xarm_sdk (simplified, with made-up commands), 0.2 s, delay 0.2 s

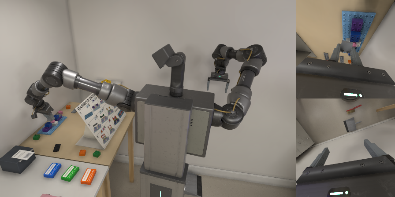R 563 -205 248, 0 0 -100, 0 100 0, 110. L 87 827 93, 41 -2 -91, 3 100 0, 31. Base. Camera -839 -133 833, 85 26 -45, 30 -95 1
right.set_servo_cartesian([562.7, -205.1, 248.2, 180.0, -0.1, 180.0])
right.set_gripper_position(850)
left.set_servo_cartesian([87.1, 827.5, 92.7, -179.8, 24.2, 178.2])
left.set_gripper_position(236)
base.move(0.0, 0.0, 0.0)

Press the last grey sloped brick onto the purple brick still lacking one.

right.set_servo_cartesian([562.9, -205.1, 248.1, 180.0, -0.1, 180.0])
left.set_servo_cartesian([51.7, 848.5, 78.5, -180.0, 23.9, 189.2])
left.set_gripper_position(1)
